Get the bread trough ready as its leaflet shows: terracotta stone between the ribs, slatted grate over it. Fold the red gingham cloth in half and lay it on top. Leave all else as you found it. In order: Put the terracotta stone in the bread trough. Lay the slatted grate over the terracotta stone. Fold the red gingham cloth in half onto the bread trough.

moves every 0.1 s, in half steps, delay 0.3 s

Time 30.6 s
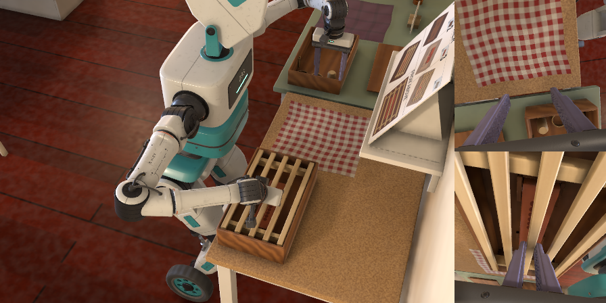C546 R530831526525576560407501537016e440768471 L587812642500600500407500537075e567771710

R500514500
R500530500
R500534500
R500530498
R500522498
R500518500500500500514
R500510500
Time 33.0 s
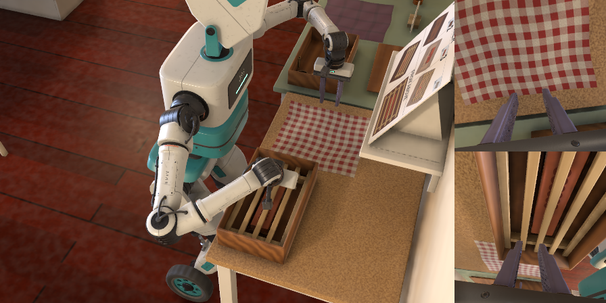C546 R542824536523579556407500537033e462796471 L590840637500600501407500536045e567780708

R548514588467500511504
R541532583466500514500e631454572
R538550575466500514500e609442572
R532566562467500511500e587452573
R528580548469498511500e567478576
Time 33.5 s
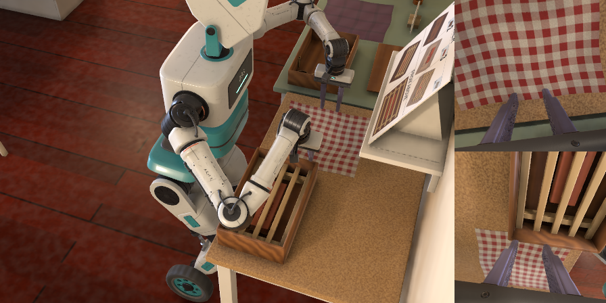C546 R558823559514593535407500536046e508798485 L590845636500600500406500535045e568782707

R519576531475498510500
R509556517483500507500e527500544
R501534506490500504500e513494520
hold
hold
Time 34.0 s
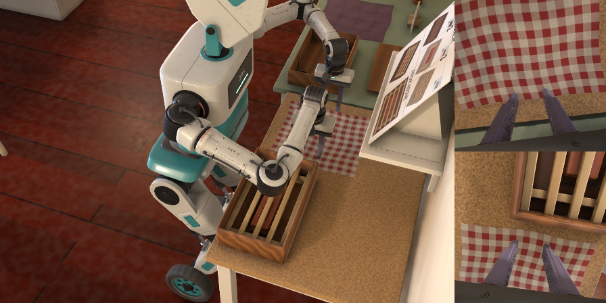C546 R567840574501600505407500536046e530789506 L590845636500600500406500535045e568781707

R500500500
R500500500500500500500
R500508500 L498508500
R500520500500498500500 L494520501500498498500
R500526500500496500500 L494524501
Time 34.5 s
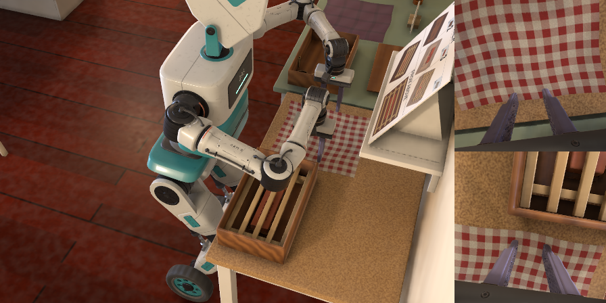C546 R567845574500600500407500536046e532788509 L590845636500600500406500535045e568782707

R500522500 L496522501
R500514502 L498516500
R500506500
hold
hold
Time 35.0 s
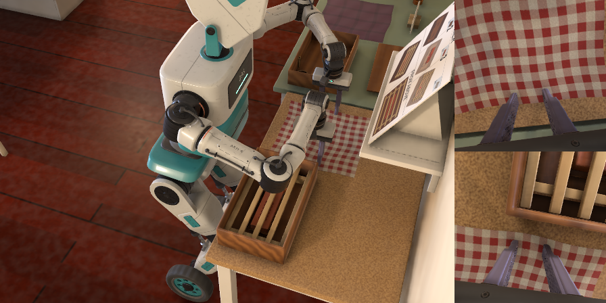C546 R567849574500600500406500534046e532790509 L589849636501600500406501535045e567783708

hold
R500504500 L500504500
R500506500
L500506500
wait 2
R500506500500500500490 L500506500500500500490
hold
R500506498500500500490 L500506498500500500490
L501506496500500500490
R497506496 L501506496498500500490
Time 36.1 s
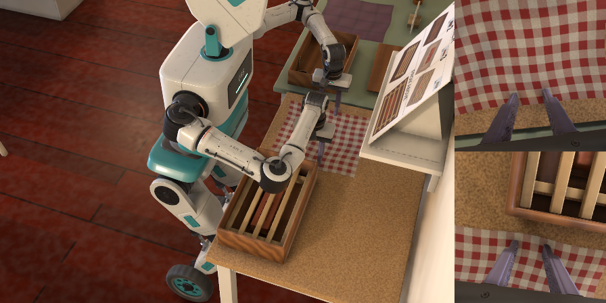C546 R567850574500600500406500534046e532790509 L589850636501600500406501535045e567783708

R499506496500500500490 L499506496498500500490
R499508494500500502490 L499506496
R499508494500500500490 L499506496500500500490
R499506494500500500490 L499506494500500500490
R497506496500500502492 L499506496500500500492
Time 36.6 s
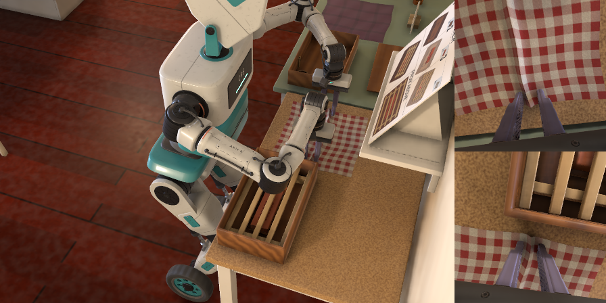C546 R567850574500600500406500534026e531790508 L589850636500600500406500535026e567783708

R499508496498500502492 L499506496498500500492
hold
R500508498500500500495 L500506498500500500495
hold
hold
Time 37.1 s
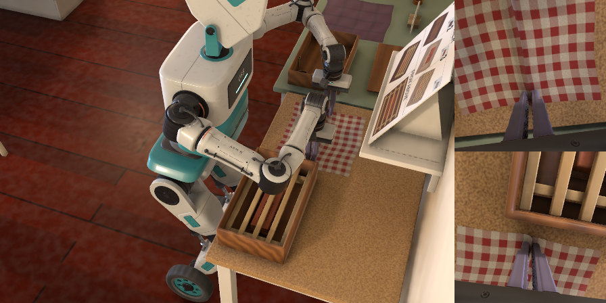C546 R567850574500600500406500534007e531790508 L589850635501600500406501534007e567783707

R498508498
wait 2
R498484498 L498482500
R498458498 L498456500
R500432500504502499500 L500432502
R500420502508500497500e502452486 L502420502
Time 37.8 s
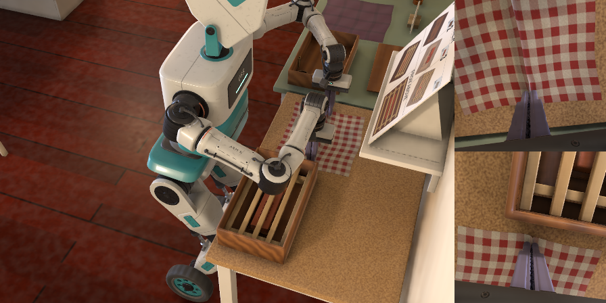C546 R567850574501600500406500534002e531790508 L589850635501600500406501534002e568784707

R502408500510500496500e499436480 L502408502500500502500
R502398502512500496500e497438482 L500398502
R500394502514500498500e495434483 L500394502
R500394500514500498500e496460488 L502394502e512448486
R502394502512500496500e490440489 L503396504e508434489
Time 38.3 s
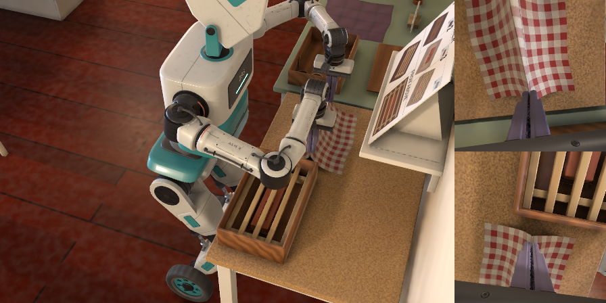C546 R567831574502600505406501534002e531780505 L589831635500600500406501534002e569778707

R500402500512500496500e488432488 L500400502500500502500e502428488
R497412492510502496500e479436483 L497414494e502432486
R493432481508502497500e474452478 L493430483e503440481
R488454465506500497500 L489452467500500498500e504446475
R480472449504500497500 L482472450e505446469
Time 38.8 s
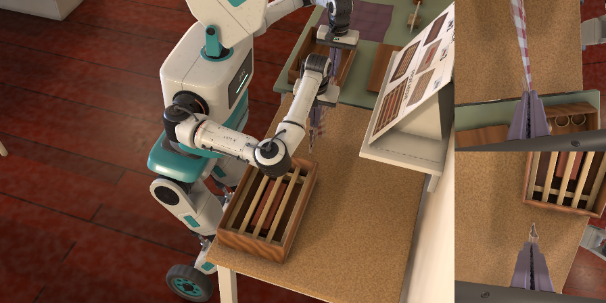C546 R567802574506598517406500534002e529763501 L589802636500600500406500534002e571763703

R472486427 L474488427500500498500e509444456
R466496410498500498500 L470498412499502496500e517452441
R462502403497500496500e418498432 L466502402499502496500e523464428
R460502401497502496500e409496435 L464504398497500496500e524470419
R460500399498502498500e414510445 L462504399497500496500
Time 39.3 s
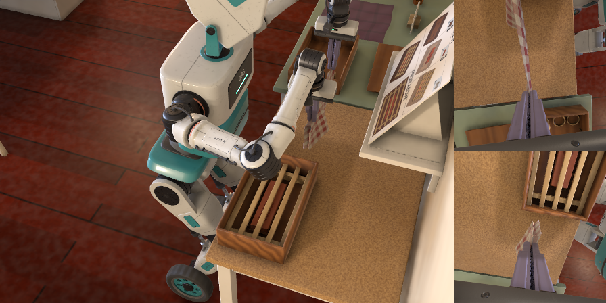C546 R563790563509597522406501535002e520757491 L585790624500600499406501534002e573747695

R460502399498502498500e416520453 L464504398497502496500
R460502399498500498500e415518461 L464504398497502496500
R460502399497500496500e414514469 L464502398497502494500
R462502399497502496500 L464502398
R462500399 L464504398497502496500
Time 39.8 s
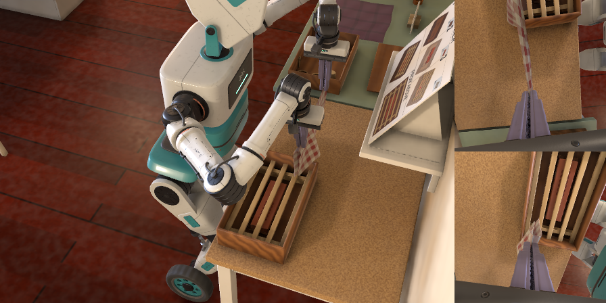C546 R552791536513597521407505536002e496760474 L576790597504600499407504535002e578738672

R462500399496502499500 L463504396495502497500
R462500401495502497500 L464504398495500497500
R463500407 L465504406497502496500
R467502418498500498500 L470502416497502496500
R476502437498500498500 L478502435497500496500
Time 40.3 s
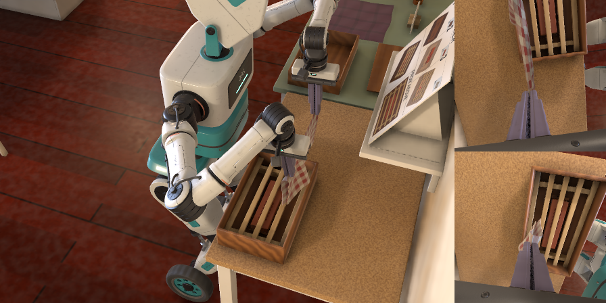C546 R541791508516597519407508537002e472765467 L566791570507600497407508536002e576733644

R483500458498502498500 L485502458
R493498479 L493502479498502498500
hold
R500500500
hold
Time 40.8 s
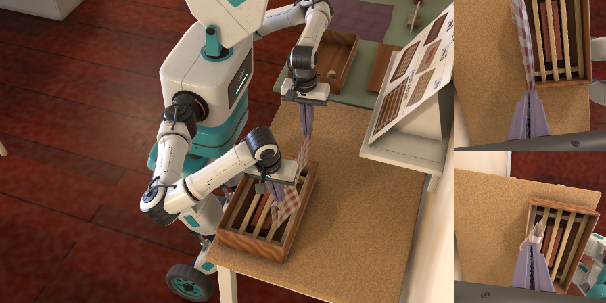C546 R533791489519597518408511537002e459767467 L558791550510599496407511536002e569732625

L500502500
hold
hold
hold
hold
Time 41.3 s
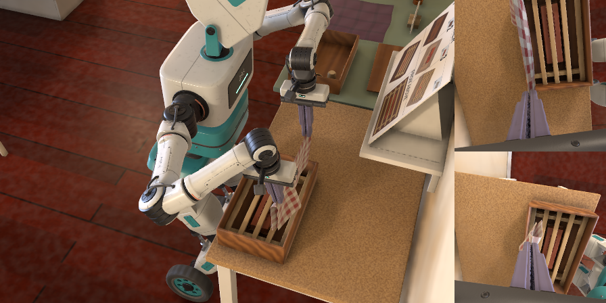C546 R533791488519597518408511537002e458767467 L558791549510599495408512537002e569733625

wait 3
R492504501492500501500 L490506504
R483510505483502505500 L481512507
R477516508477502508500 L477518510
R481522507475502508500 L479524509
R494528503479502507500 L492530503502500500500
R510530496487502506500 L510530496
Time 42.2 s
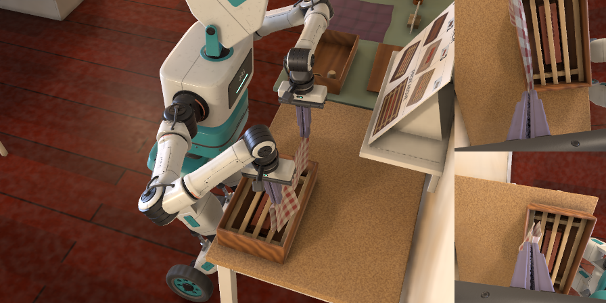C546 R531792489517598511408512537002e458767467 L556792549511599495408512537002e569733625

R523528490 L525526490
R534522486498500500500 L534520486
R536518486 L536518484
R532518487 L532518487
R519518491e506498501 L519518493
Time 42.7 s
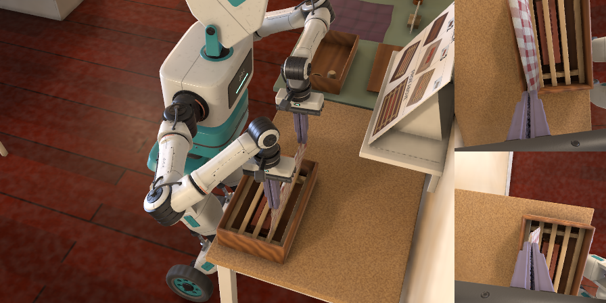C546 R531800488511599496408512537002e462768467 L556800550511599496408511537002e571736624

R504520499 L504520499
R485524506502500498500 L485524506e501498504
R469530511 L469530511
R460534514504500499500 L460534516
R456538517506500499500 L456538519
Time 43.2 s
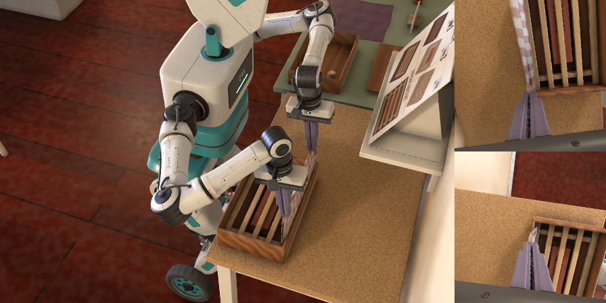C546 R538805486512599495408512537002e465768467 L562805547511599496408511537002e572739623

R456542519506500499500 L456542517
R456542517506498497500 L456542517
R458542517506498497500 L458542517
R458542517508500499500 L458544517
R458544517508500499500 L458544517
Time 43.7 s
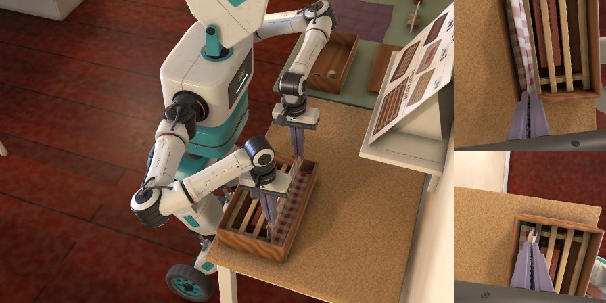C546 R528815490513599499408512537002e451770468 L552815551511599496408512537002e572740623

R460544514506500497500 L460542516
R464538514506498497500 L464538516
R470534513 L468534513
R473532510504500499500e462498518 L472532513
R473530510504500499500 L474530512
